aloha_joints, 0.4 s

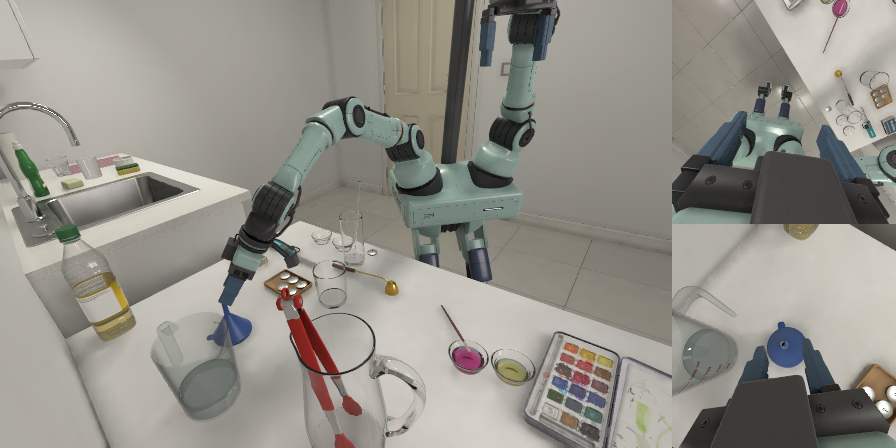R joints 32 44 -6 57 133 -45 -106, 420 -659 863, 5 -57 -82, -100 -9 0, 46. L joints -65 30 -27 46 -7 115 36, 295 -39 1252, 0 0 -100, 0 -100 0, 94. Torso joints 309. Camera 985 -413 1266, -90 -1 -43, 4 99 -10
[-1.127, 0.527, -0.466, 0.796, -0.127, 1.999, 0.635, 1.00, 0.561, 0.759, -0.101, 1.001, 2.313, -0.791, -1.845, 0.49, 0.309]

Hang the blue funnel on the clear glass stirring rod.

[-1.126, 0.528, -0.466, 0.794, -0.126, 2.000, 0.635, 1.00, 0.594, 0.829, -0.090, 0.934, 2.316, -0.773, -1.859, 0.49, 0.309]
